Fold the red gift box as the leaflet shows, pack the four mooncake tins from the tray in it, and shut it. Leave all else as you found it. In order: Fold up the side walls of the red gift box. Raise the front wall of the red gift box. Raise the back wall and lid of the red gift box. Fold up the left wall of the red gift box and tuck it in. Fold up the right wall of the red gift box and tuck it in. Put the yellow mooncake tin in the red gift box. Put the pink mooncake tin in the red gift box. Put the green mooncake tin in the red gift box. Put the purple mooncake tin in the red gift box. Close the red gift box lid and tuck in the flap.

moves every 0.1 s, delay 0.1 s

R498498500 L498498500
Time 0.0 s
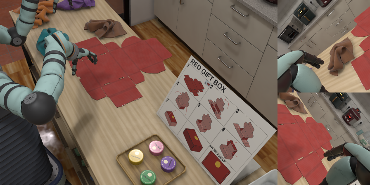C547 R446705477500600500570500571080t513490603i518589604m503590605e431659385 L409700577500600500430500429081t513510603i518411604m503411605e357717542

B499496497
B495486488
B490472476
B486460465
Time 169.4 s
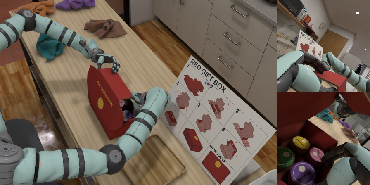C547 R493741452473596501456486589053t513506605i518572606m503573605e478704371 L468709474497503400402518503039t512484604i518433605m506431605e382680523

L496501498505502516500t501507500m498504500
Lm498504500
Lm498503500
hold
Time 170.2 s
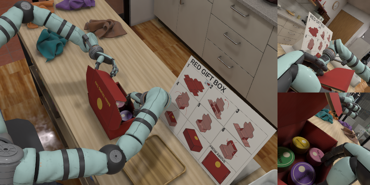C547 R493740452472596501456486589052t513506605i518572606m504572605e478703371 L467710474493509401400495506045t513492605i517433606m503434606e382672523

R506470490501504501500i500500499 L490494513502501483500t499499500m499498499
R509481477502507501500i500500499 L490493512503501483500t499500500i500497500m500497500
R514486463503510501500t500506500i500497500m500498500 L490492510504500483500t499500499m501497500
R517487454504512502500t500499500i500499501m500499500 L489491510507499484500m502497500
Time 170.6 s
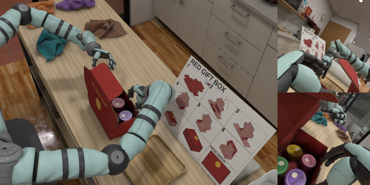C547 R496727448472596504461485591051t513507605i518571605m503571605e481698365 L463708480495513401402519507049t513492605i518430606m502431605e378676525

R516487452505514502500t500504500i500495501m500498500 L486490510511499487500
R510485459506515502500t500500499i500499500m500499500 L484489508515499490500m501499500
R502481471506516502500t500501500 L483488506520498493500
R495476481506516501500i500500499m500499500 L484489503524498495500t500499500i500501499m500501500
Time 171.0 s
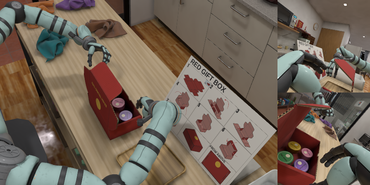C547 R503721430473595517481477596046t513510605i518568606m503570605e481700341 L458705485501529404408537510051t512492604i518429606m504428605e370673527

R489471485506516500500 L485491500525498496500i500501499
R484469486506516499500t500502500i500499500 L486492498525498496500t500497500i500501500
R480467485506516499500t500507499i500496500m500498499 L487492496525499494500t500499500m500501500
R476470484506514499500t500501500i500499501m500499500 L487493495525499493500t500498500i500501500
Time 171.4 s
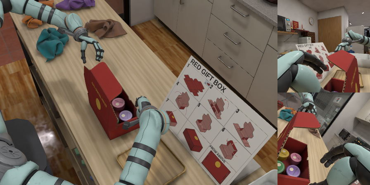C547 R499710423480593532505469595045t513510605i518568605m503569605e478697324 L452703486508561421410538521049t512492604i518430605m504429605e360662527

R472478485505509499500m500499500 L487493494525498493500t500494500i500504500m500502500
R467487489503505499500t500498500i500501500 L487494493525498493500t500498500i500503500m500503500
R460497496501502500500 L488495493524499492500t501493500i500504500
R463502501 L491496494519499493500t500501500i500500501
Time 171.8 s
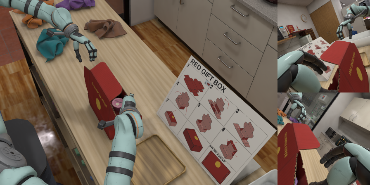C547 R487700417488591541519462590042t513512605i518567606m503568605e472690310 L447702484518585450414538533043t512488604i518433605m504431605e350653525

R480501501 L495497497510500496500i500499500
Li500499500
R499499500
hold
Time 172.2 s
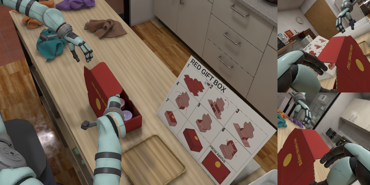C547 R477701418488590541520462590042t513512604i518567605m503567605e471688308 L444701484525590466416538539043t513488604i518433605m504432605e347649524

hold
R505505505495499501500m500499500 L506508493502497505500m500501500
R510514511490498502500 L512520488504495509500
R504528512493499501500 L510530487503497506500
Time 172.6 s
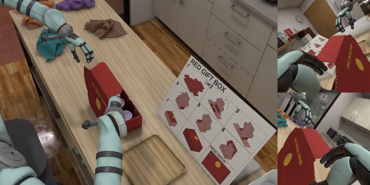C547 R478702419487592538519465592042t513512604i518567605m503567605e472689310 L445703483523592467415535538043t512488604i518433605m504432605e350647523

R494537510498498500500t500501500 L505533487501502502500t500499500
R491526507502492499500 L501521490499509498500i500501500
R495509504504486499500 L500507496498515496500
R499500502505483499500i500499500m500499500 L500500501498517495500t500495500i500503500m500501500
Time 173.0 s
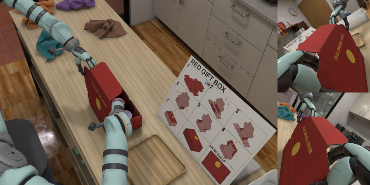C547 R478715423483593532514470594042t513512604i518567605m503567605e474696316 L449715477517593468415530542042t513488604i518433605m504433605e360650524

R501499501505483500500i500500501m500500501 L501499502497517495500t500499500i500501500
R502499501505483501500t500505500i500497500m500499500 L502499501496517496500t500496500i500503500
R503499501505482501500t500510499i500494499m500497499 L502499501496518496500t500492499i500506499m500503499
R503499501505482501500t500516497i500489498m500495498 L502499501496518496500t500488498i500508499m500504499
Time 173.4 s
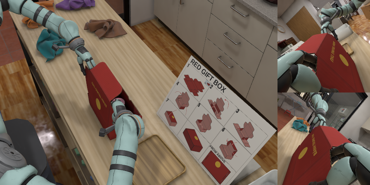C547 R478716424475591534489463592041t514512604i518566606m503566606e475702320 L449716478514591460430538561040t513487604i517435605m504434605e362661527

R502499502505482501500t500516497i500490498m500494499 L502499501496517496500t500487498i500508499m500505500
R502499502505482502500t499511498i500494499 L502499501496517497500m500504500
R502499502504483502500t498505500i500496500 L503500501496518497500
R503499502504483502500t498501500i500498500m500500501 L504499501496518497500t498497500i501503500
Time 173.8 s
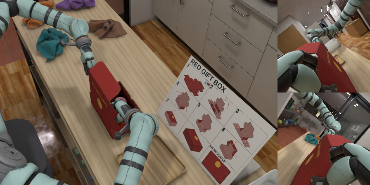C547 R479716425464588532466455583024t516523603i517559604m504561604e476706329 L450716478507587452451545574027t516479604i517440605m504439605e369667527

R503499502504483502500t497495501i501500501m500500501 L504499500496517498500t498496499i501505499m500502500
R504500504504486502500t497500500i501499500 L505500500497513498500t498491498i501508499m500503500
R504501505503490501500t497506499i501495499m500498500 L506501501498509499500t498488497i500511498m500504499
R503501505501495500500t498516495i500488497m500495498 L506501500t499478493i500517496m500507498
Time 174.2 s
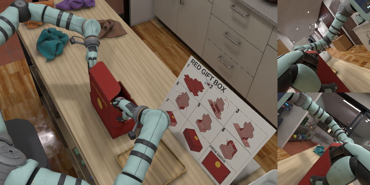C547 R481716426454584528449449570026t517522604i517561605m503560605e479707339 L453716479497584446471551581024t517477603i517440605m504441604e380672524

R504502505t499525491i500482495m500491497 L506501500500500499500t499473489i500520493m500509497
R503502505499502499500t500528488i499481494m500490497e500504509 L506501500501498499500t499474488i500518493m500509497
R502501506t500525488i500484494m500492497 L505501499501498500500t499478489i500517493m500507498
R501501506500502499500t498520490i500483494m500494499 L505502498501498500500i500517493m500505499
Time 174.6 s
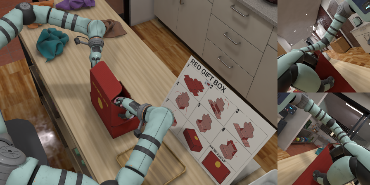C547 R483717428453584526447450568005t518534601i517552603m503552603e479707343 L456717479496584446473551582003t519465601i517449603m504450602e384673522

R501502506500503499500t498519490i500483493m500495499 L505502497501497500500t498481490i500518493
R499503507499505498500i499482494 L505503495502495500500t498481490i499518493m500503500
R497503508497507497500t497519490i499482493m500497499 L506504493504493500500t497480490i497519493m500503500
R495504510496510497500i501482493m500497500 L505505491505491501500
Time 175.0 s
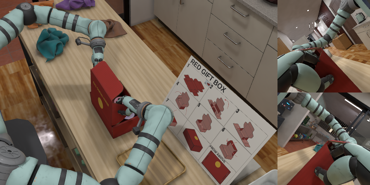C547 R484718431456586526449452571000t519539600i516550603m503546601e479707345 L458717478497585448468548581000t521464600i522451603m504455601e385673522

R494504511496510497500t498519490i502482493m500495499 L504505491504491501500
R495503508498507498500 L502504493502494500500t499480489i494515493m500504497e499496500
Ri503484493m501491495 L500503496i494514493m501508495
hold
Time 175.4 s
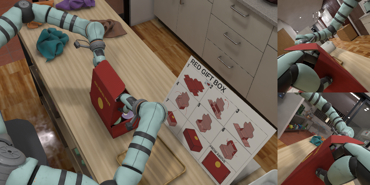C547 R483719434462589526457458580000t516538601i515547603m503549604e479707343 L461718475501588453457543580000t517463601i523455603m503451604e384670522

L498502498501500499500
Lt502480489
hold
hold
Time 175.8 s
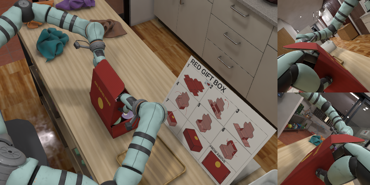C547 R483719434462589526457458580000t515538601i514547603m503549604e479707343 L461719475501588453457543580000t517463601i524455603m505451604e384670522

R505509506499503502500t501518492i503486494 L507510504496501505500t502483492
R513516511499506505500t500513494i503489495m501492495 L515517509491503510500t502487495i493511495m499508496
R516521512499508506500t500510497i502492497m500493496 L518523511489504512500t502491496i493510495m499507496
R513522510499508505500t498508498i499494498 L515524509490503511500t501493497i493508496m499506496
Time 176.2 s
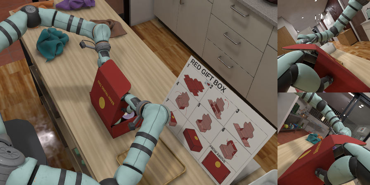C547 R487722437459587527464457583000t517537601i518547603m504549604e479708346 L465722477490583446455545577000t519463601i522454603m504452603e390674519

R506515506500505502500t496507498i500496499m500494496 L508517504494501506500t500495498i496506497
Rt496508497i500497499m500495497 Lt498496499i498504498m500504497
Rt496508497m501496498 Lt497497500i500502500
Rt496507497i500498499 Lt497497500m500503498
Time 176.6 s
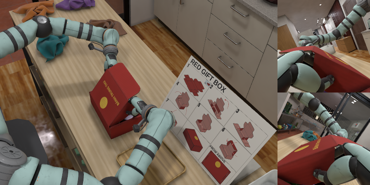C547 R491727438455585529471456585001t518534603i517547603m503548603e478711348 L468727479482578440453547575000t520464601i517453603m504452602e399682513

Rm500497498 Li500502500
Ri500498500 Lt498497499
Rm500496498
R497500502500501498500t497514494i500494498m500494497
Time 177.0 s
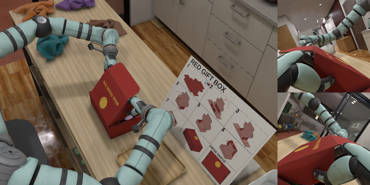C547 R490727438456585529471456585001t517534603i517547603m503548603e478711348 L468727479482578440453547575000t520465602i517453604m503452602e399682513

R498500501t498513495 Lt497497499i500502499
R498501501499501498500t499506498i500497499m500498499 Lt497497500m500502499
R499501501t500499500i500501500m500501500
R499501500500501498500i500502501 Lt498496500m500503499
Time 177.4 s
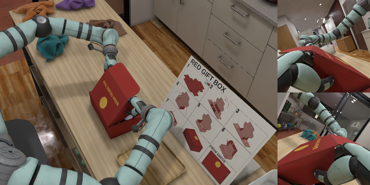C547 R490727438457585529472457586001t517534603i517547603m503548603e478711347 L468727479482578440453547575001t519466602i517453603m503452602e399682513

R499501500i500501500
R499501500500501499500i500501500
Rt499500500i500501500m500501500
R499500499499501499500t499492501i500508501m500507501 Lt498495498i500503499m501504498
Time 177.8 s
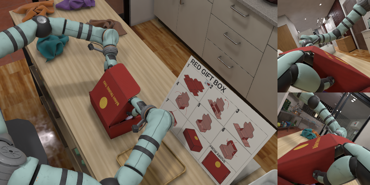C547 R491727438458586529472457586004t518532603i517549604m503549603e478711347 L468727479482578440453547575001t519466603i517453604m503452603e399682513

R500500499499502499500t497486501i500513501m500511501
R511503505501506498500t495483501i500514501m500509502
R526507513502511495500t495486500i500506500m500506501
R526506512502513494500t497496500
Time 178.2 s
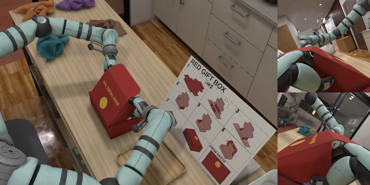C547 R495729440462587532477458587029t514519604i517562605m503559605e478711347 L468727479482578440453547575000t519466602i517453603m504453603e399682513

R517501504501513494500t499500500m500502500
R514496486500513494500m500502500
R516492467498513495500t500500501i500501500m500503500
R513488466498512497500t500499500i501502500
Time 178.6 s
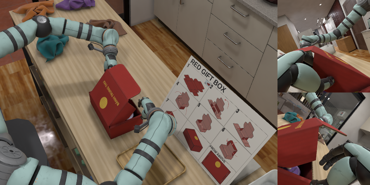C547 R504729438476589538490459591032t512516604i517562605m503561605e478712344 L468727480482578440453547575000t519466602i517453603m504453602e399682513

R506484478498510498500
R497473489498511499500t500494500i500507501m500507501
R489459493498513500500t500499500i500501500m500501500e504471478
R484452494499515500500t500494500i500506500m500506500 Lt497495499i500502500
